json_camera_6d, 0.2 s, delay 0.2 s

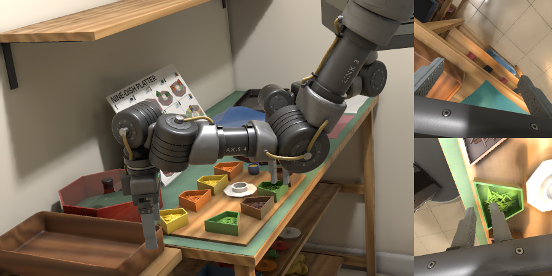R 188 105 1653, 10 94 31, -89 -6 46, 22. L -103 172 1235, 10 94 31, 2 31 -95, 110. Base. Camera 695, -10 -94 -31
{"right": {"position": [0.188, 0.105, 1.653], "rotation": [-0.454, 0.324, -0.830, -0.885, -0.060, 0.461], "gripper": 0.022}, "left": {"position": [-0.103, 0.172, 1.235], "rotation": [0.995, -0.104, -0.011, 0.023, 0.312, -0.950], "gripper": 0.110}, "base": [0.000, 0.000, 0.000]}

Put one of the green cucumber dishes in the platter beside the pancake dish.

{"right": {"position": [0.189, 0.108, 1.655], "rotation": [-0.454, 0.324, -0.830, -0.885, -0.060, 0.461], "gripper": 0.019}, "left": {"position": [-0.103, 0.172, 1.235], "rotation": [0.995, -0.104, -0.010, 0.023, 0.312, -0.950], "gripper": 0.110}, "base": [0.000, 0.000, 0.000]}
